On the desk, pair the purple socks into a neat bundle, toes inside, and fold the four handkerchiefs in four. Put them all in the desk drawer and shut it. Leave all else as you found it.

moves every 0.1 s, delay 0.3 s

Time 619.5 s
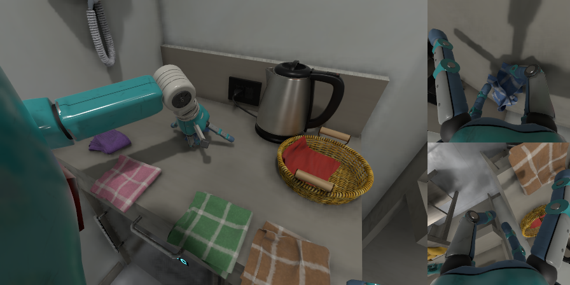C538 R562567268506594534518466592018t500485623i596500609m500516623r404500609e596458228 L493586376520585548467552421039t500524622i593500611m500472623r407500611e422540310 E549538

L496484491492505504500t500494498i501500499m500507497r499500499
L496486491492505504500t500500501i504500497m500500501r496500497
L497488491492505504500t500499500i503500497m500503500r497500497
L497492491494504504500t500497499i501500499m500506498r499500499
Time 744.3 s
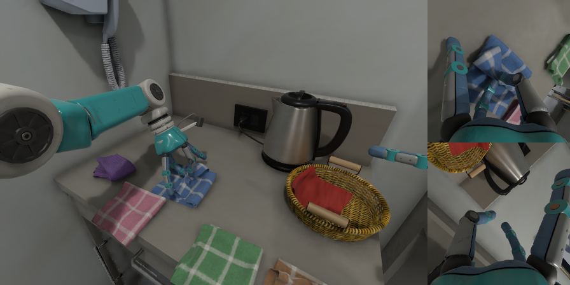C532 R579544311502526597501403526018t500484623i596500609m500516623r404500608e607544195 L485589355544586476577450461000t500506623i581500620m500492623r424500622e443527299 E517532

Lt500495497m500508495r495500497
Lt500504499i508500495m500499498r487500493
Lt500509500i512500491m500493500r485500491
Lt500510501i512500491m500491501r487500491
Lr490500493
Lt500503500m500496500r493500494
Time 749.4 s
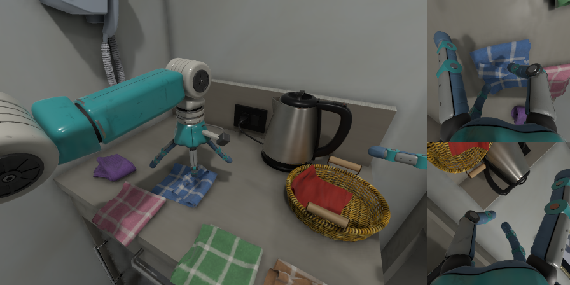C532 R579544311502526597501403526018t500484623i596500609m500516623r404500608e607544195 L489581352500600500511500401044t500529623i590500614m500471623r404500608e443531295 E517532

L505501497500517500500
L505501497500517500500
L504502497500517500500
L504502498500517500500
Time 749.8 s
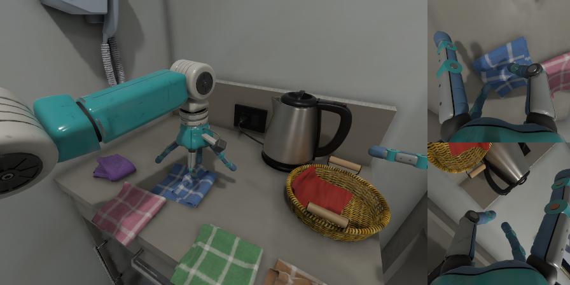C532 R579544311502526597501403526018t500484623i596500609m500516623r404500608e607544195 L491582351500600500485500401044t500529623i590500614m500471623r404500608e443530296 E517532

L503502498500517500500
L503502498500517500500
L502503498500516500500
L501504499500513500500
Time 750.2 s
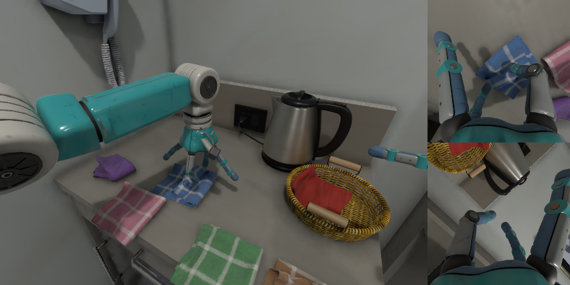C532 R579544311502526597501403526018t500484623i596500609m500516623r404500608e607544195 L493583350500600500463500407044t500529623i590500614m500471623r404500608e443530297 E517532

L501505499500510500500
L501508499500506500500
L500511499
L500511499
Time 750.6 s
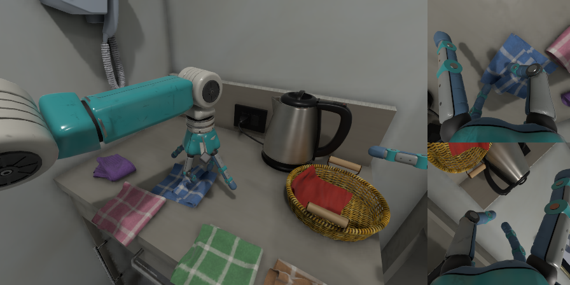C532 R579544311502526597501403526018t500484623i596500609m500516623r404500608e607544195 L494585350500600500439500421044t500529623i590500614m500471623r404500608e443529297 E517532

L500510499
L500508499
L499505499
L499502500
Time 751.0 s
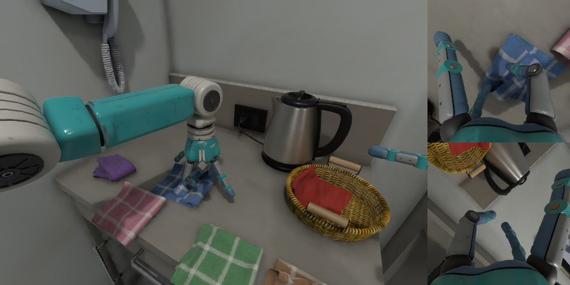C532 R579544311502526597501403526018t500484623i596500609m500516623r404500608e607544195 L494590350500600500435500424044t500529623i590500614m500471623r404500608e444529297 E517532

hold
hold
hold
L498498500
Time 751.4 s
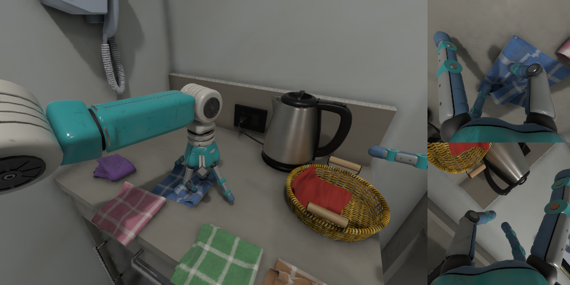C532 R579544311502526597501403526018t500484623i596500609m500516623r404500608e607544195 L494593350500600500435500424044t500529623i590500614m500471623r404500608e445530297 E517532

L496498501
L494499502
L494499503
L493499503
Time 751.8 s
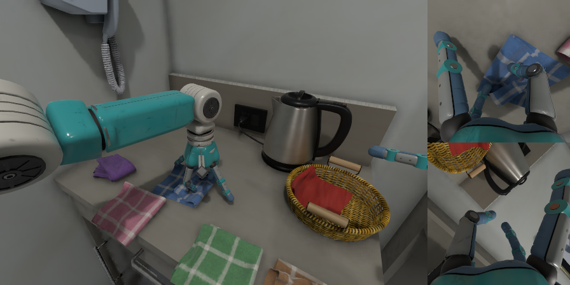C532 R579544311502526597501403526018t500484623i596500609m500516623r404500608e607544195 L493593350500600500435500424044t500529623i590500614m500471623r404500608e445530297 E517532

L491498503
L491498504
L491497504
L492496504
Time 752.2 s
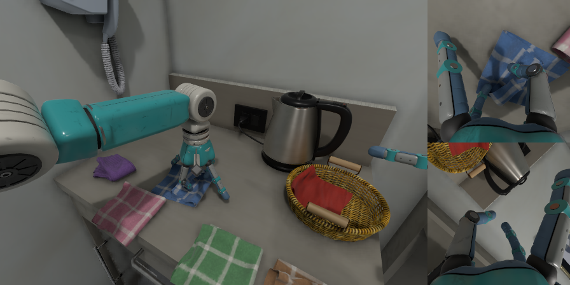C532 R579544311502526597501403526018t500484623i596500609m500516623r404500608e607544195 L491593351500600500435500424044t500529623i590500614m500471623r404500608e444529297 E517532

L492497504
L491497504
L491497504
L492497503
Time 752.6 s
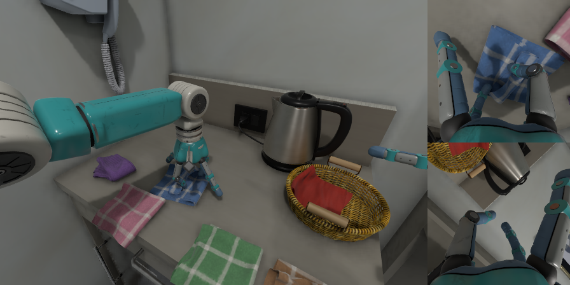C532 R579544311502526597501403526018t500484623i596500609m500516623r404500608e607544195 L487592353500600500435500424044t500529623i590500614m500471623r404500608e441529298 E517532

L492498504
L491498504
L491498504
L491499504
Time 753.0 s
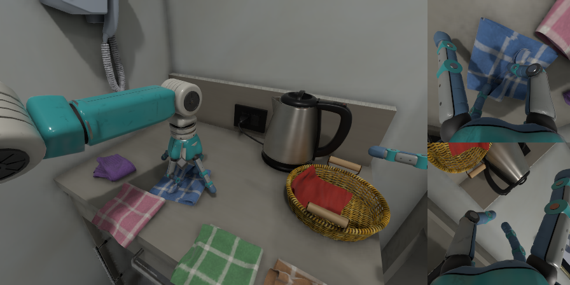C532 R579544311502526597501403526018t500484623i596500609m500516623r404500608e607544194 L483592355500600500435500424044t500529623i590500614m500471623r404500608e439529298 E517532

L492499504
L492499504
L491499504
L491499504
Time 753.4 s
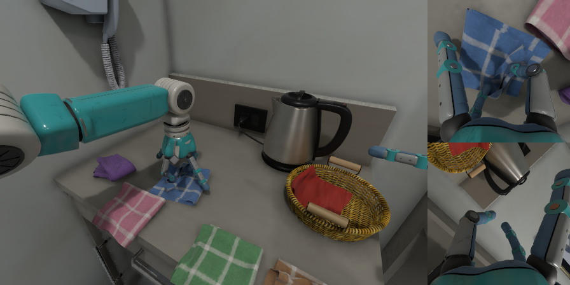C532 R579544311502526597501403526018t500484623i596500609m500516623r404500608e607544195 L480592357500600500435500424044t500529623i590500614m500471623r404500608e437529299 E517532

L491499504
L491498504
L491497504
L493496503
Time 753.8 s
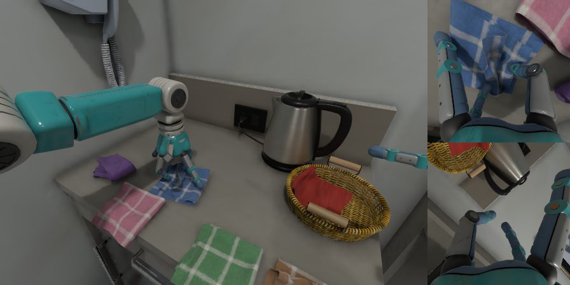C532 R579544311502526597501403526018t500484623i596500609m500516623r404500608e607544195 L476592359500600500435500424044t500529623i590500614m500471623r404500608e435528300 E517532

L494495502
L496494502
L497493501
L497491501
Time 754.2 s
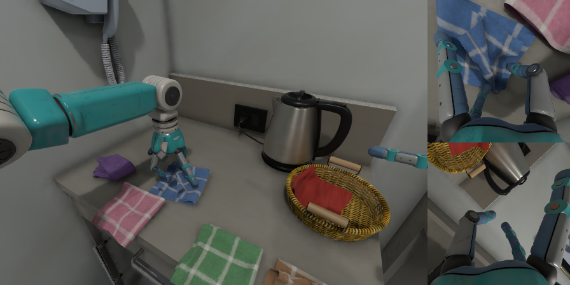C532 R579544311502526597501403526018t500484623i596500609m500516623r404500608e607544195 L472591361500600500435500424044t500529623i590500614m500471623r404500608e434527300 E517532

L497490501
L498489500
L499489500
L499490500
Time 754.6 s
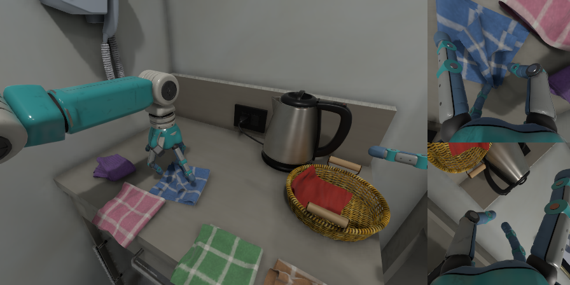C532 R579544311502526597501403526018t500484623i596500609m500516623r404500608e607544195 L471589362500600500435500424044t500529623i590500614m500471623r404500608e432527301 E517532

L499492500
L500495499
hold
hold
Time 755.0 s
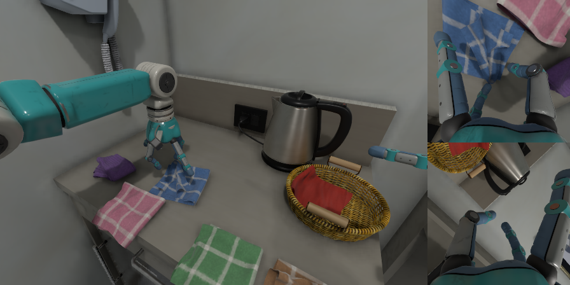C532 R579544311502526597501403526018t500484623i596500609m500516623r404500608e607544195 L470584362500600500435500424044t500529623i590500614m500471623r404500608e430526301 E517532

hold
L502498498501498499500
L504496496502495499500
L505494494503493499500
L507494493504491499500e494506494
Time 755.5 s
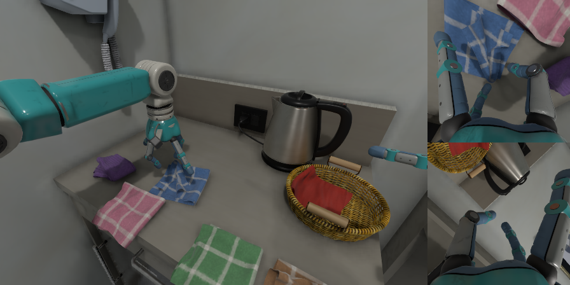C532 R579544311502526597501403526018t500484623i596500609m500516623r404500608e607544195 L470584362500600500435500424044t500529623i590500614m500471623r404500608e430526301 E517532

L508494491505490499500
L508494491506489498500
L507495490505489498500
L507495491505489499500
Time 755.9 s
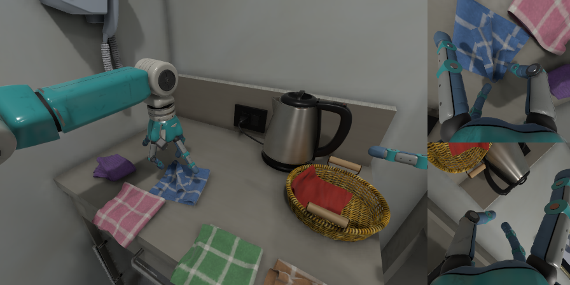C532 R579544311502526597501403526018t500484623i596500609m500516623r404500608e607544195 L473582360501600505443505418044t500529623i590500614m500471623r404500608e428529299 E517532

L506496491505489499500
L505498490506489499500
L504498491506489498500
L504499491505489498500
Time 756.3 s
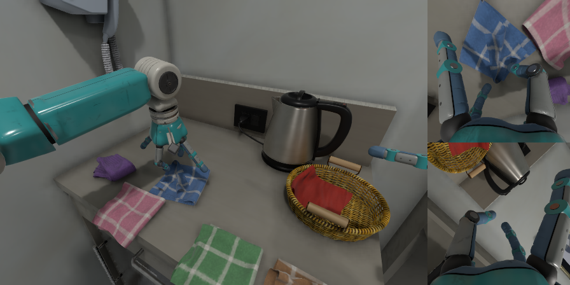C532 R579544312502526597501403526018t500484623i596500609m500516623r404500608e607544195 L476580357502599513458513410044t500529623i590500614m500471623r404500608e427533295 E517532

L504499490505489498500
L504500488506489498500
L503501488506489499500
L502502488506489499500
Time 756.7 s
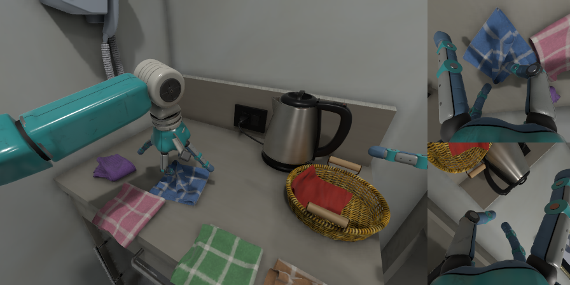C532 R579544311502526597501403526018t500484623i596500609m500516623r404500608e607544195 L478580353501598522474521406044t500529623i590500614m500471623r404500608e427537290 E517532

L502503488505489498500
L501503489505489498500
L501503491506489498500
L501505493506489498500
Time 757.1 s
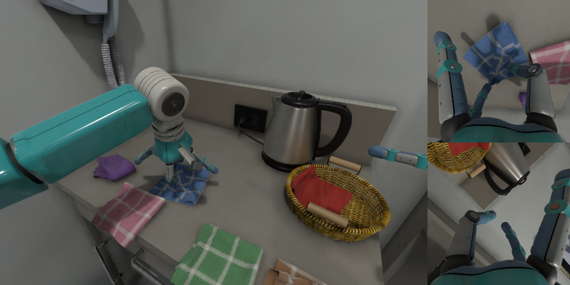C532 R579544312502526597501403526018t500484623i596500609m500516623r404500608e607544195 L479581348499595530491530405044t500529623i590500614m500471623r404500608e427542284 E517532

L500506496504491499500
L500507498503494499500
L500509500
L500511501
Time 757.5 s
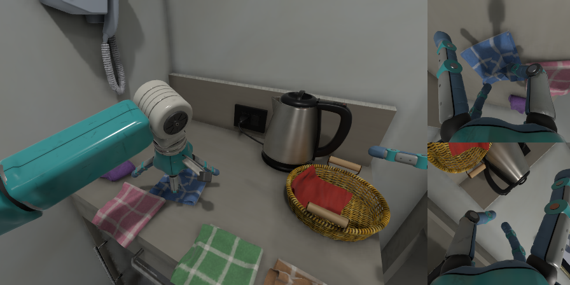C532 R579544311502526597501403526018t500484623i596500609m500516623r404500608e607544195 L480583344496592538508538408044t500529623i590500614m500471623r404500608e427546278 E517532

L500510501500500500500
L500508501
L500503501
hold
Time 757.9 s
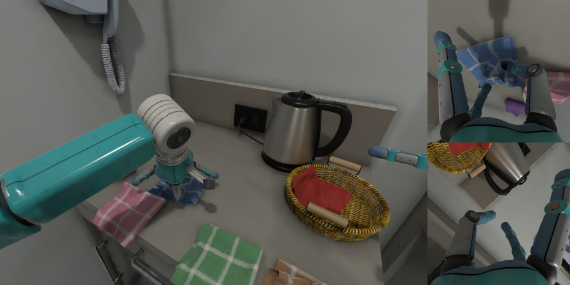C532 R579544311502526597501403526018t500484623i596500609m500516623r404500608e607544195 L480587345494591540514541410044t500529623i590500614m500471623r404500608e428547276 E517532

hold
hold
L500499502
L501499504
L502499505
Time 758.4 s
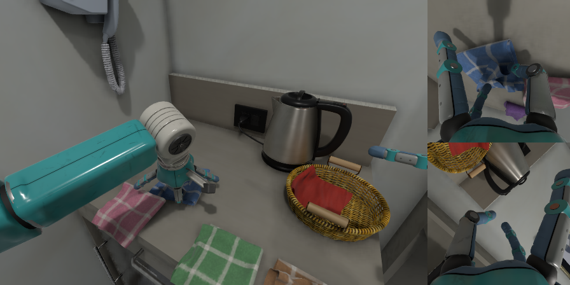C532 R579544311502526597501403526018t500484623i596500609m500516623r404500608e607544195 L480590345494591540514540410044t500529623i590500614m500471623r404500608e429547275 E517532

L502499506
L501499507
L500499507
L499499506
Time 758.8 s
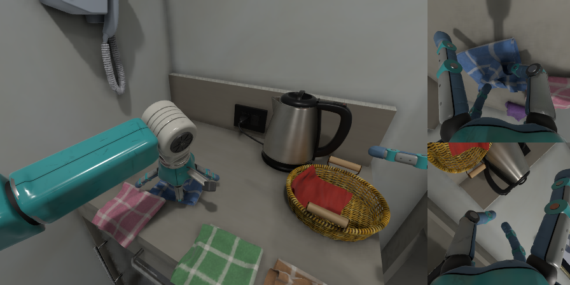C532 R579544311502526597501403526018t500484623i596500609m500516623r404500608e607544195 L480590347494591540514540410044t500529623i590500614m500471623r404500608e429546276 E517532

L498499505
L497499505500497501500
L496498505499494500500
L495498504499493500500
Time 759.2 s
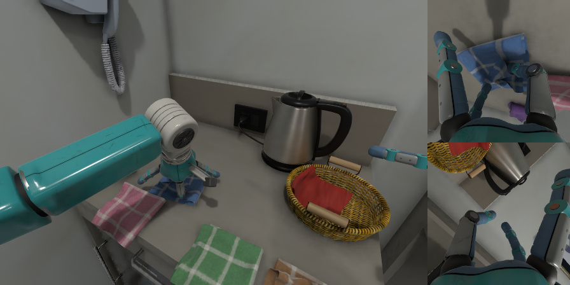C532 R579544311502526597501403526018t500484623i596500609m500516623r404500608e607544195 L480590350494592540514540410044t500529623i590500614m500471623r404500608e431545278 E517532

L494499504499492500500
L493498504499492499500
L493498504498493499500
L493498504499493500500
